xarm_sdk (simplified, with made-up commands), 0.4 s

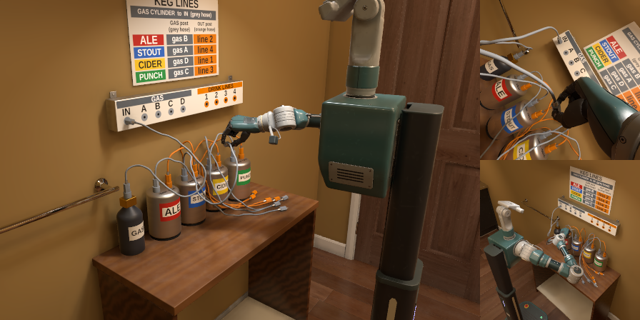R 526 -160 350, 65 -10 -75, 68 52 52, 5, tips 16 33 124, 18 61 125, 7 45 63, -10 43 55, -22 42 51. Base. Camera -152 961 727, 46 -83 -32, -87 -49 1
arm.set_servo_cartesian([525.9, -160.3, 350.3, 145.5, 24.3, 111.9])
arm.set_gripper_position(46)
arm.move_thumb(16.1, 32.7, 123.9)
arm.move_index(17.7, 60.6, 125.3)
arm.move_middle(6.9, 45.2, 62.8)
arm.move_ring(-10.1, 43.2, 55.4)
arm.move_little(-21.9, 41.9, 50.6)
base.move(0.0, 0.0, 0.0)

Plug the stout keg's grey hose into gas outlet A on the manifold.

arm.set_servo_cartesian([546.8, -83.8, 397.5, 135.1, 22.8, 119.5])
arm.set_gripper_position(0)
arm.move_thumb(18.1, 51.6, 116.9)
arm.move_index(18.8, 43.5, 119.1)
arm.move_middle(6.9, 45.2, 62.9)
arm.move_ring(-10.2, 43.4, 54.5)
arm.move_little(-21.3, 41.8, 50.0)
base.move(0.0, -0.1, 0.0)
